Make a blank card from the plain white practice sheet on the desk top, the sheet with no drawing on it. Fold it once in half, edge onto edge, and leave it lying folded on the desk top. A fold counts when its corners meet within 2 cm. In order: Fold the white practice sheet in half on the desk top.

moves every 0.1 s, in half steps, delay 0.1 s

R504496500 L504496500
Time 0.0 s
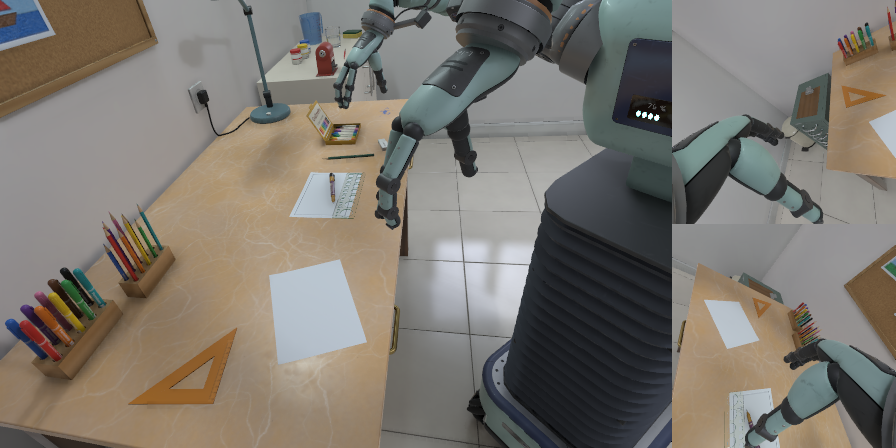C538 R505570441500600500417500444081t513490603i518589604m503590605e572545506 L515550321500600500583500556080t513510603i518411604m503410605e595512290

R502502500 L502504500
R502518498e496520496 L500520498e494520497
R500536498e495538494 L500538496e491536493
R500548498502500498500e497548492 L500552496502500498500e489544489
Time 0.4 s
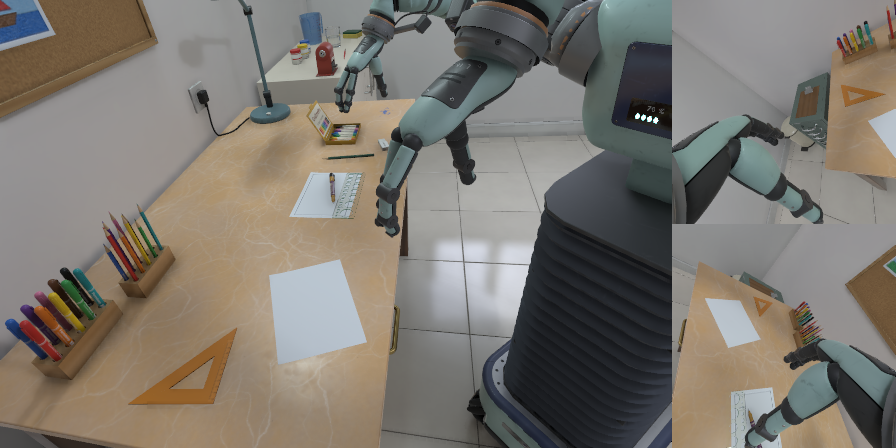C538 R505573441500600500417500444081t513490603i518589604m503590605e572546506 L514554321500600500583500556080t513510603i518411604m503410605e595513290

R500546498e499548492 L500548496e489542489
R502542498e501550494 L502542500e489542489
R504538500e503548494 L506536501e489538491
R506536501e505544493 L508534501e491536491
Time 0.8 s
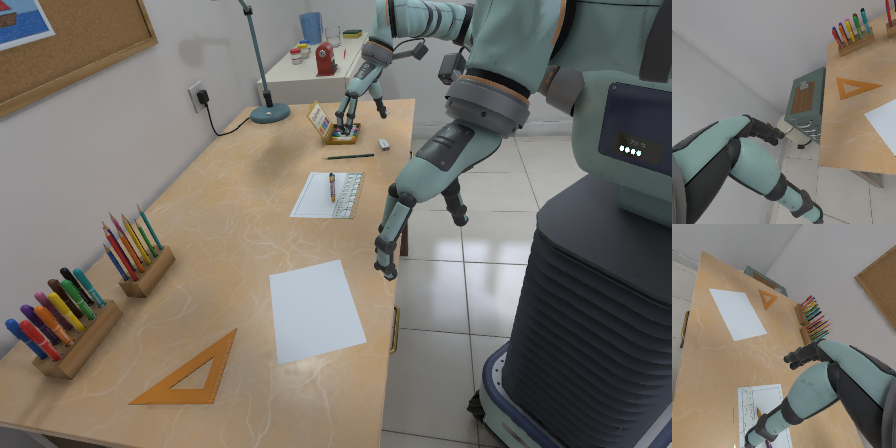C538 R504585440501600501417502444081t513490603i518589604m503590605e572557505 L514565321501600501583498556080t513510603i518411604m503411605e592523287

R506528501498500502500e507540493 L508526501498500502500e491532493
R506514501e507528493 L506510503e496520498
R506498501e506508495 L506496503e498502502
Re498498498
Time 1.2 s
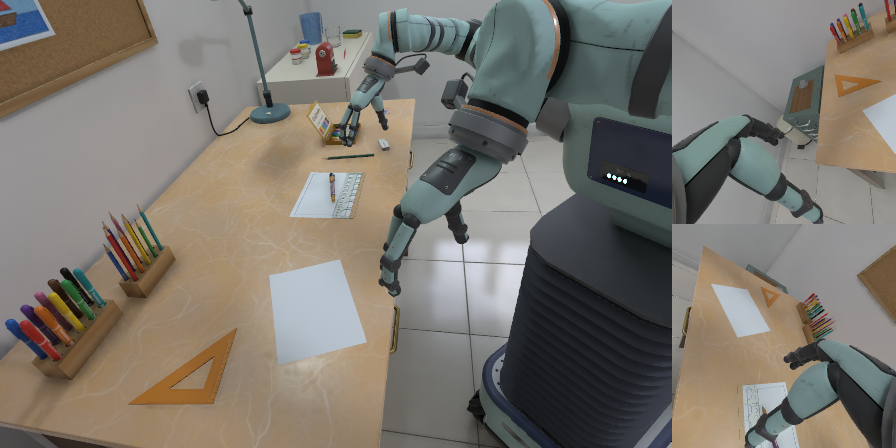C538 R505590440500600500417500444081t513490603i518589604m503590605e575566503 L514571321500600500583500556080t513510603i518411604m503410605e591529285

hold
L504500500
hold
hold
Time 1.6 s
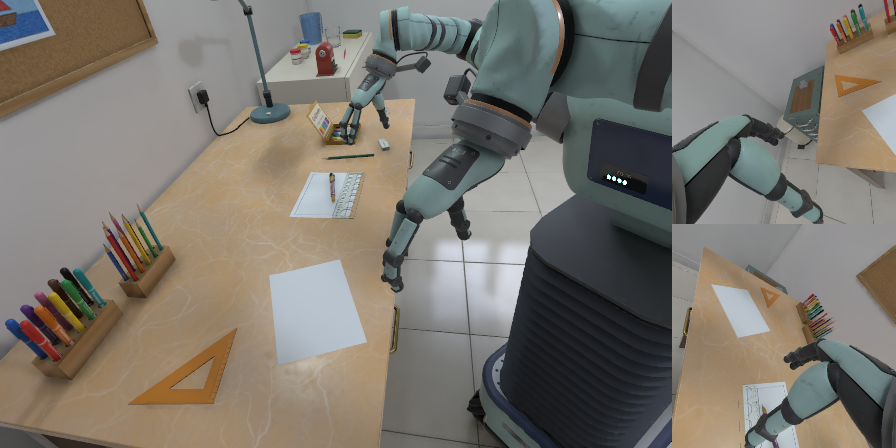C538 R505590441500600500417500444081t513490603i518589604m503590605e575566503 L515570322500600500583500556080t513510603i518411604m503410605e592528286

Li499500500m500511500
Li497500500m500533492
Li496500500m501547473
Li496500500m502538461
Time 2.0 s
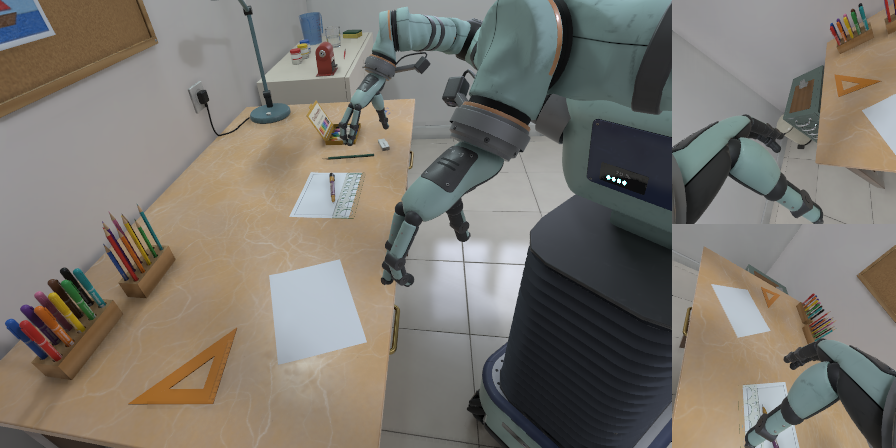C538 R505590441500600500417500444081t513490603i518589604m503590605e575566503 L515570321500600500583500556075t513510603i516411604m503435601e592528285

R502498500 Lm502519467
hold
Lm500501494
hold
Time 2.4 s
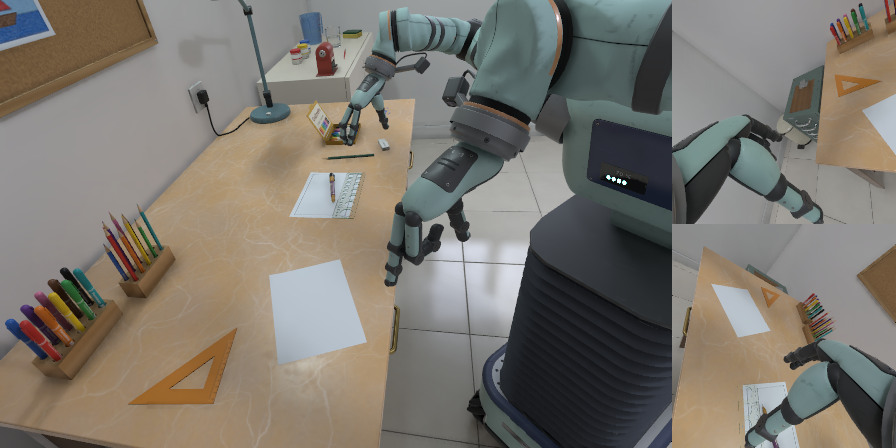C538 R505590441500600500417500444081t513490603i518589604m503590605e575566503 L515570321500600500583500556060t513510603i513412604m505463564e592528285

R499500494 L504502502500502504500t500496501i500505501
R492508477500504502500e472508497 L506514501501506508500t500490501i500510501
R482518458500508502500e449506491 L506528499499510514500t500488501i500512500
R471528437500510500500 L506544499500516522500t500487500
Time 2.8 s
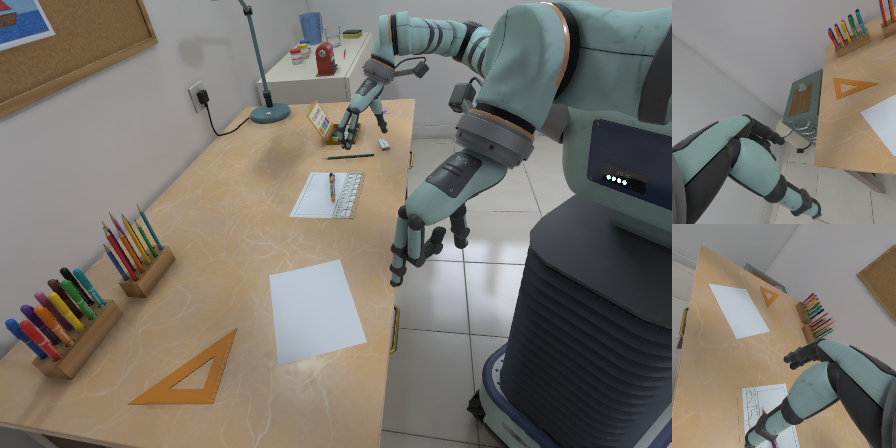C538 R503592437500600500416500446081t513490603i518589604m503590605e572566503 L515572322496600500585503553049t513504605i513421606m505463563e592529284

R466534423500510500500 L510556503501522528500t500496500i500499500
R463538417500512502500 L512558503501522530500t501483499i501514500m500500498
R464538419498512502500e409472455 L510556503501522528500t500499500i500501500m500500499
R464538419498512502500e408472445 L511558505501522528500t500488499i500513499m500500499
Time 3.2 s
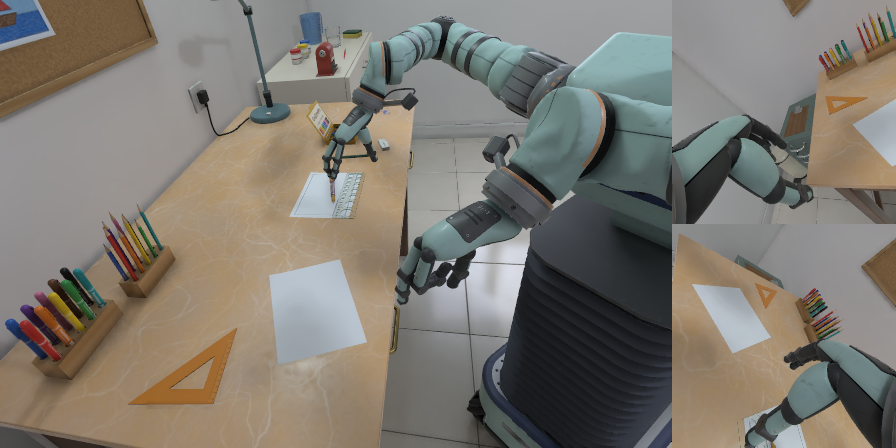C538 R495600421500600500412500453081t513490603i518589604m503590605e556561498 L516585322476597502589521540030t513490605i513431606m505463562e595539274

R462538420498512502500 L511560505501522530500t499505500i499496499m500500501
R462538420498514502500 L510558503501522530500
R464536419500514502500 L508558503501522530500t500506500
R464536419500512502500 L508558503501522530500i500497500
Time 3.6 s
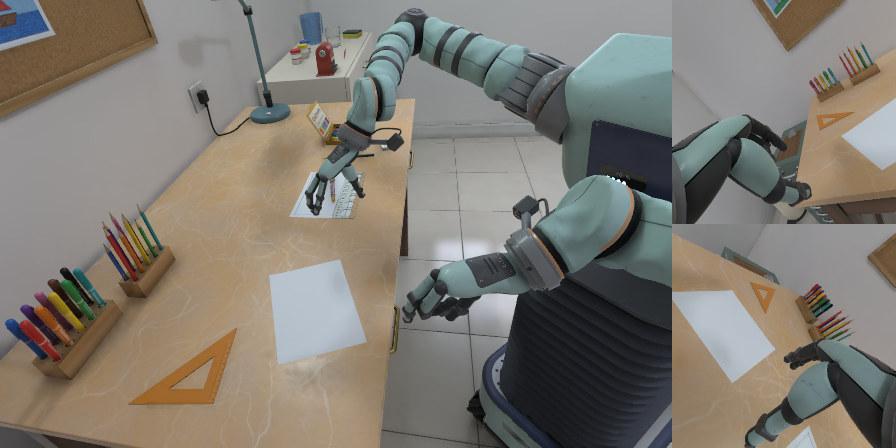C538 R486609403500600500407500462081t513490603i518589604m503590605e537553484 L517598324456590509588541525033t513492605i512430605m505463562e598555265

R464538419498512502500 L510558503501524530500
R464540419498512502500 L508558503501524530500e532586481
R464538419498512502500 L508558503501522530500e533584487
R464538419498512502500 L508558501501522530500e535586492
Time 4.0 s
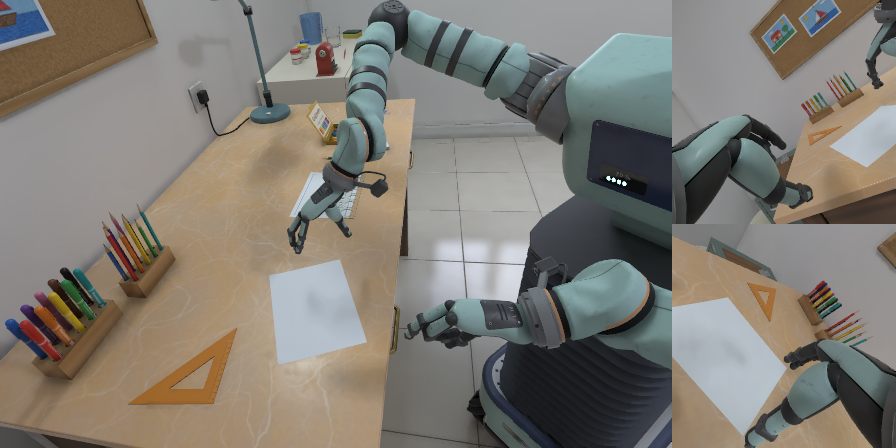C538 R478618386499600500404500471081t513490603i518589604m503590605e522544461 L518611325440578518580559510035t513493604i512428605m505463562e604574260

R466534425498512502500e468498385 L508558501501522530500e540590498
R474526440498510502500 L508558503501522530500e541592506
R484516459498506502500 L508558503501522532500e542594514
R494506483 L506558503501522532500e540596522
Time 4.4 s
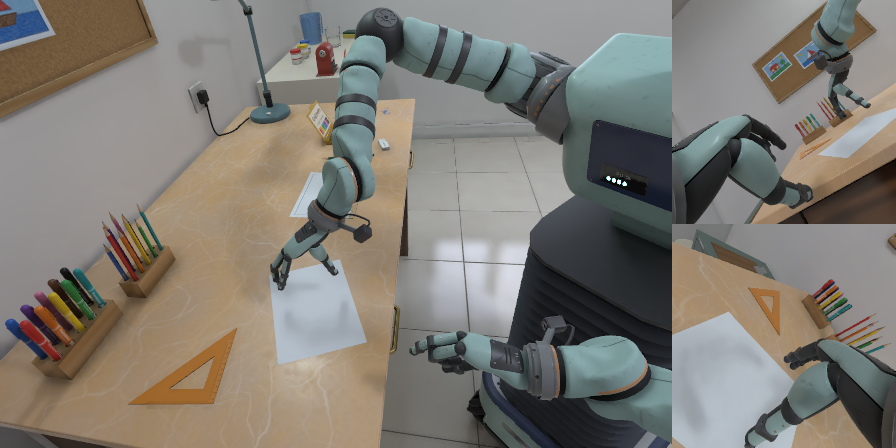C538 R471626371499600500402499478081t513490603i518589604m503590605e515543439 L519624325429563530566575499035t513493604i512428605m505463562e613593259

L506554503499520528500e533584527
L506542503498516522500
L504526504500512516500
R502498500 L504510504
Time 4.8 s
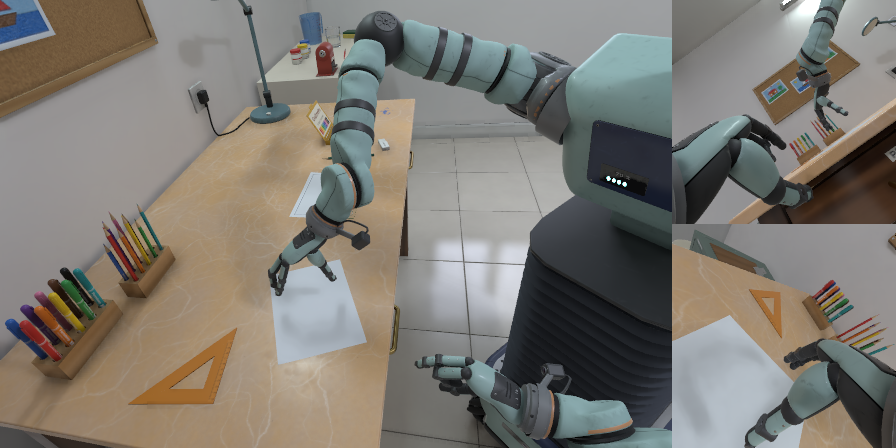C538 R470626370498600499402498479081t513490603i518589604m503590605e515543436 L519635326423550540551586492035t513493604i512428605m505463562e620610264

hold
hold
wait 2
R502496502
R502494502 L502492502
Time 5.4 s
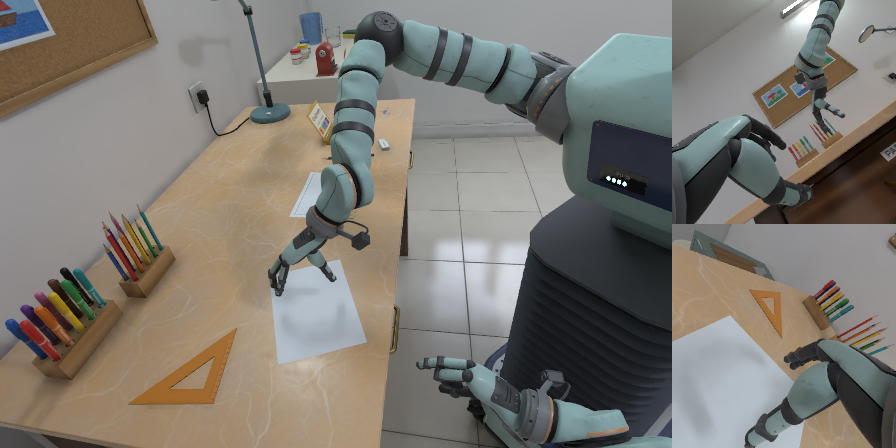C538 R470626370498600499402498479081t513490603i518589604m503590605e515543436 L520636326423548541549587491035t513493604i512428605m505463562e620611265

R502492502
hold
hold
hold
R502520504
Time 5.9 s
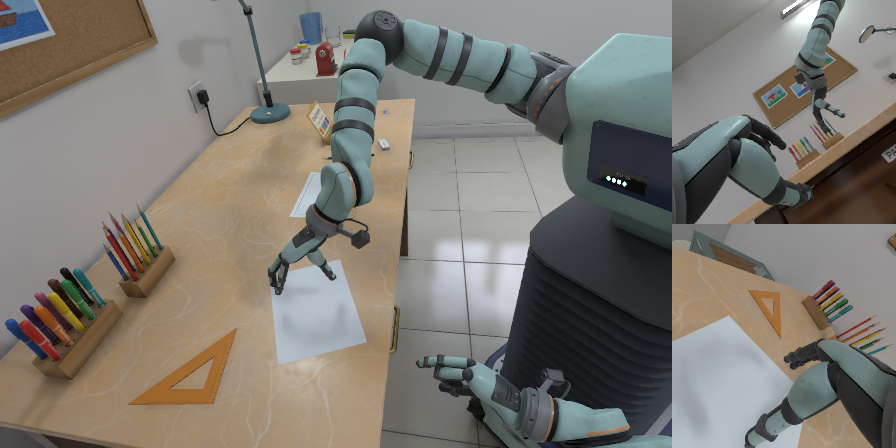C538 R470626370498600499402498479081t513490603i518589604m503590605e515543436 L520636327423548541549587491035t513493604i512428605m505463562e620611265

R504540504502502500500
R502540504e491530487
R502530502e490534499
R502524502e490534501
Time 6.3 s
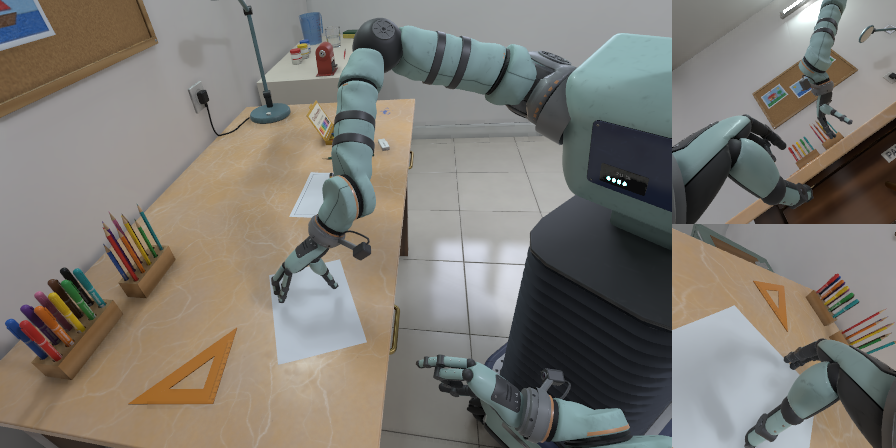C538 R470633371498600500402499480081t513490603i518589604m503590605e513547435 L520636327423548541549587491035t513493604i512428605m505463562e620611265

R502518502e494524499
R502510502e496516498
hold
hold
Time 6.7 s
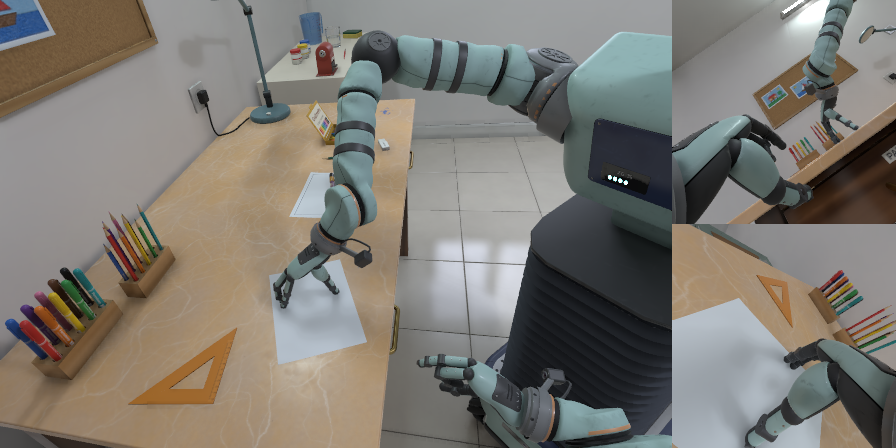C538 R470636371498600500402498480081t512489603i518589604m503590605e512551435 L520635327423548541549587491035t513493604i512428605m505463562e620611265

hold
R503508494500492500500
R507506485500484500500t501500500
R510504477500476500500m501500501
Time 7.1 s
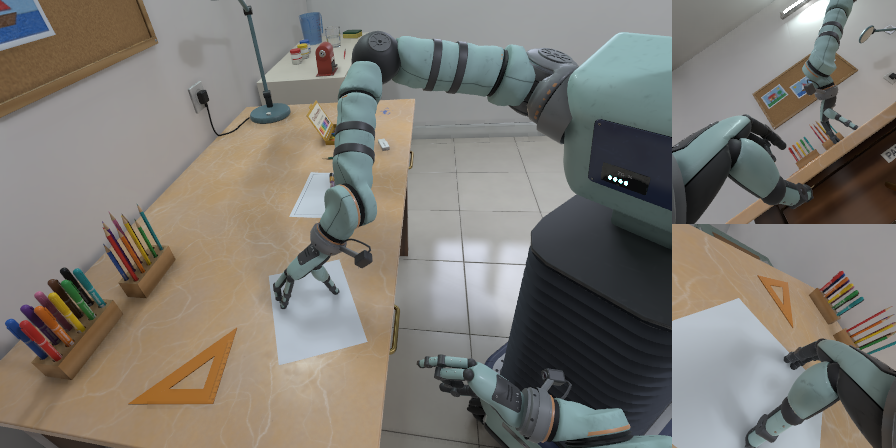C538 R470636370498600500403498478081t511489603i518589604m503590605e512551435 L520636327423548541549587491035t513493604i512428605m505463562e620611265

R511504473500470498500e498516500
R508504481498478498500t504500500e496516498
R505504493m502499501
hold
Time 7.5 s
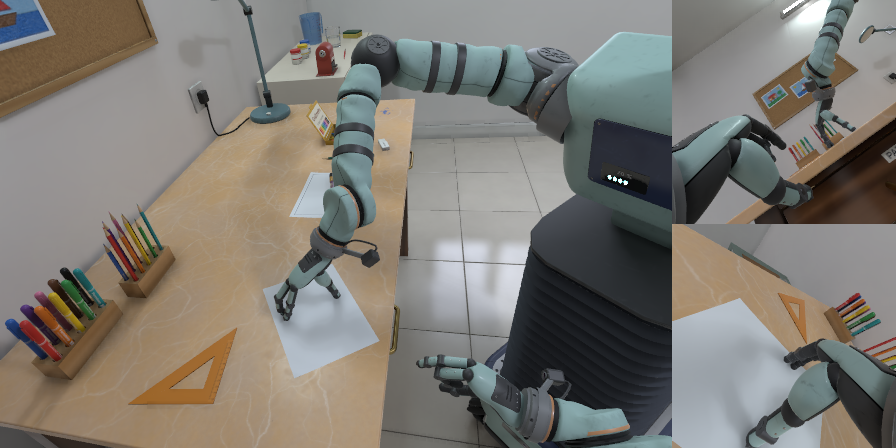C538 R471636365498600500408498461081t512489603i518589604m502590605e512553436 L520636327423548541549587491035t513493604i512428605m505463562e620611265

Rt503500500
R504504500m502499501
hold
Rt503501500
Rm502498501
hold
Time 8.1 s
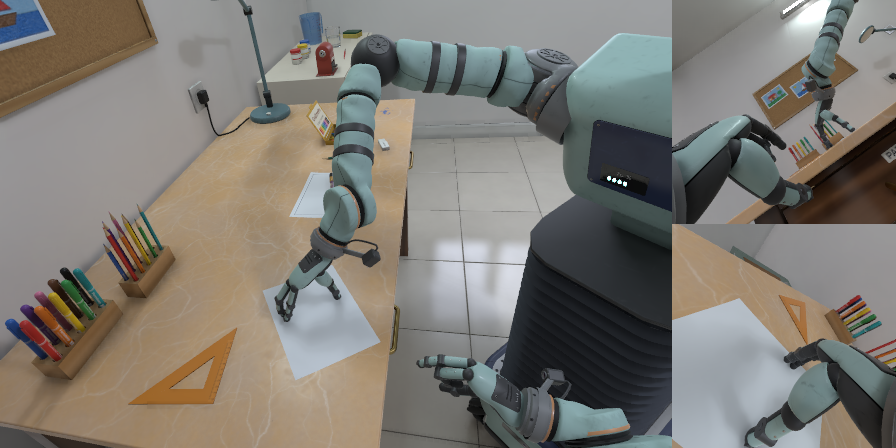C538 R472636365497600499408497461081t513489603i518589604m503590605e512553436 L520636327423548541549587491035t513493604i512428605m505463562e620611265

Rt502500500
Rt501501500
Rt501502500
Rt500503501m501497501
Rt500503501
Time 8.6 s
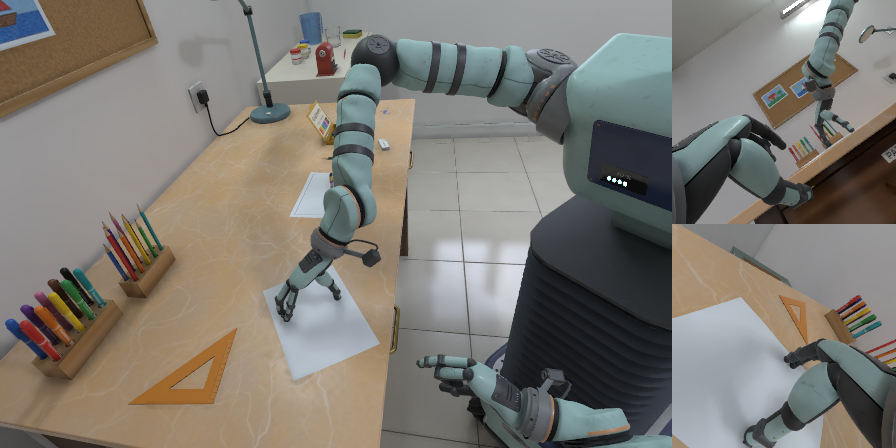C538 R472636365497600499408497461081t515490603i518589604m504591605e512553436 L520636327423548541549587491035t513493604i512428605m505463562e620611265

Rt500504501
Rt500506501m500496500
hold
Rt499503500
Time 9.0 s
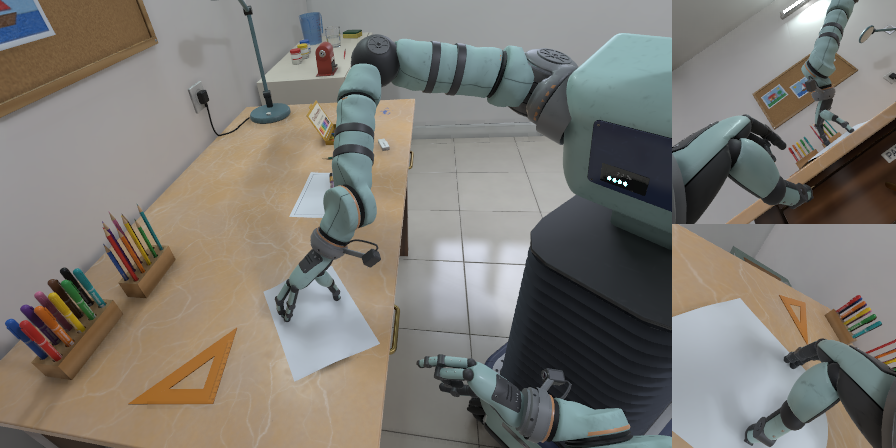C538 R472636365498600499408498461081t514492603i518589604m504590605e512553436 L520636327423548541549587491035t513493604i512428605m505463562e620611265

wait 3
Rm500497501
Rt499502501
hold
hold
Rt499502500m500497501
hold
Rm500497502
Rt498502500
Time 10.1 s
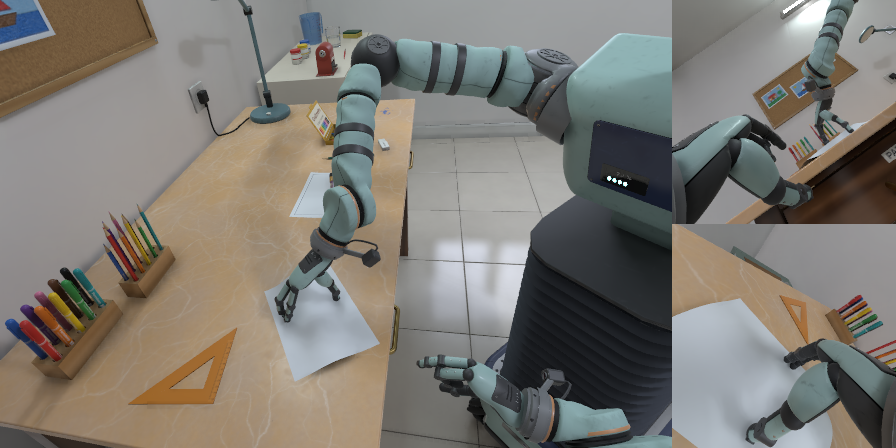C538 R472636365498600499408498461081t514493603i518589604m504590605e512552436 L520636327423548541549587491035t513493604i512428605m505463562e620611265

hold
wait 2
Rt500501501
Rm499498500
hold
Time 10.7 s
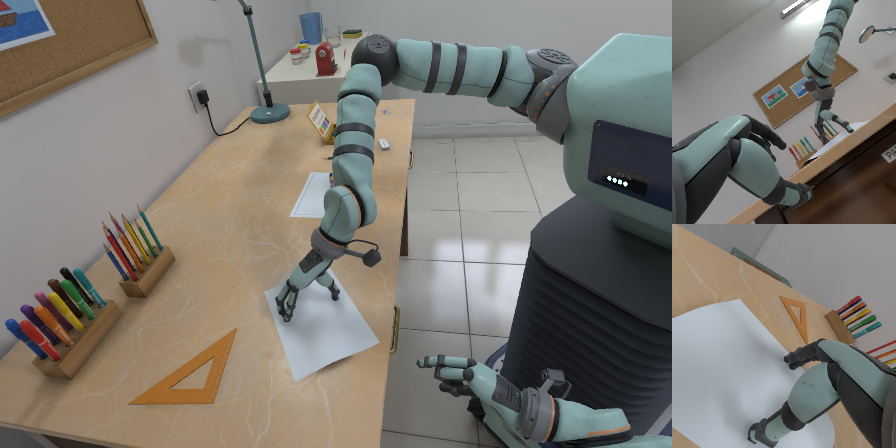C538 R472636365497600499408497461081t512494603i518589604m504589606e512553436 L520636327423548541549587491035t513493604i512428605m505463562e620611265

Rt500501500
Rt501500499
hold
Rt501501500
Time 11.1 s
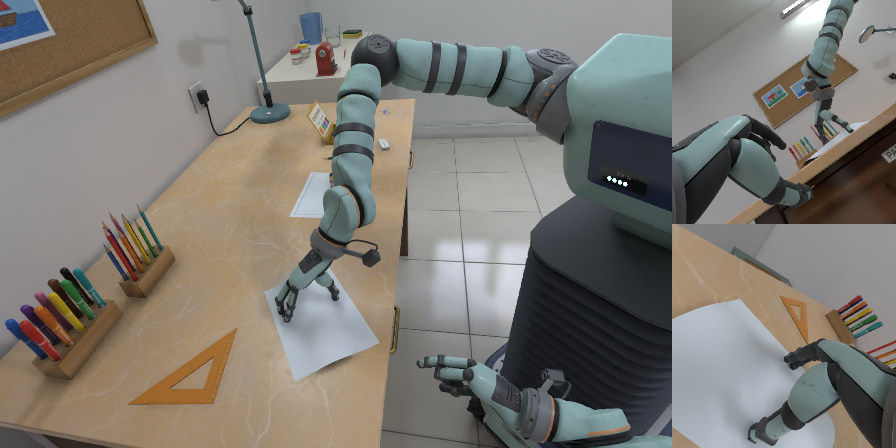C538 R472636365498600499408498460081t512494603i518589604m503589605e512552436 L520636327423548541549587491035t513493604i512428605m505463562e620611265

hold
hold
Rt502501501
Rm500498501
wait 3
Rt502500500
hold
Rm500499500
hold
hold
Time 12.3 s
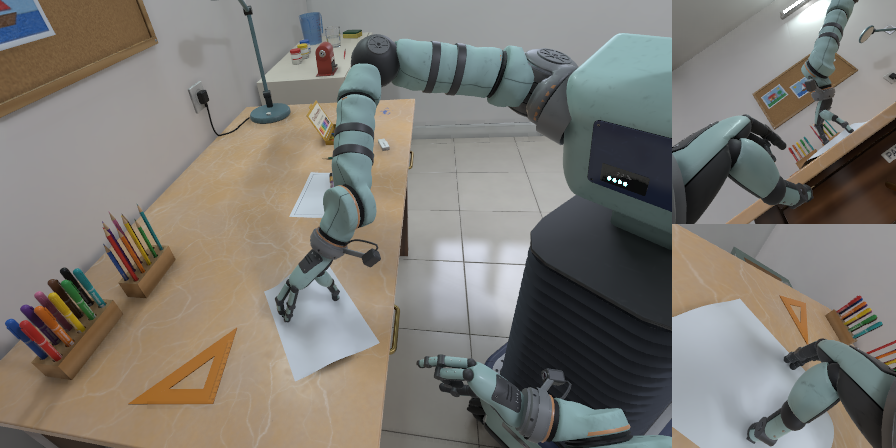C538 R472636365498600499408498460081t513493603i518589604m504589605e512552436 L520636327423548541549587491035t513493604i512428605m505463562e620611265

hold
hold
hold
Rm499499501
hold
hold
hold
hold
hold
hold
hold
hold
hold
Rt502501500
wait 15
Rt501501500m500499500
hold
hold
hold
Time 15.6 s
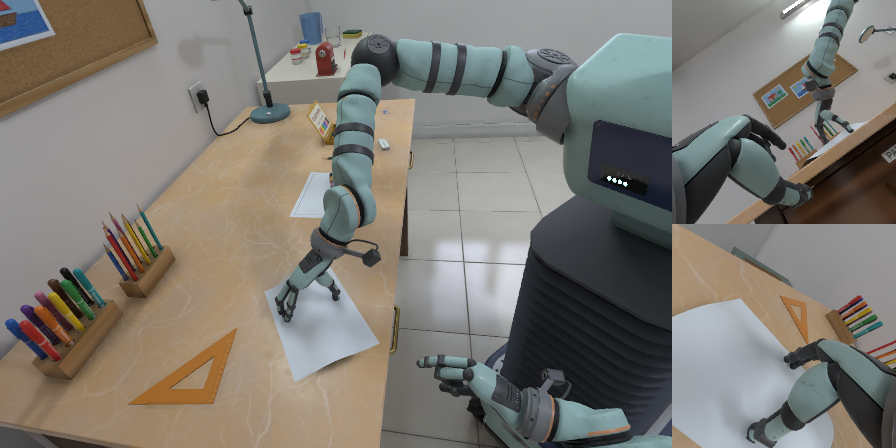C538 R472636365498600499408498460081t514493603i518589604m504590605e512553436 L520636327423548541549587491035t513493604i512428605m505463562e620611265

hold
hold
hold
hold
Rm499498501
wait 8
Rm500498501
hold
Rt500501500
hold
hold
hold
R500494502
R500484502e503486494
R502474502t500498501e503482494
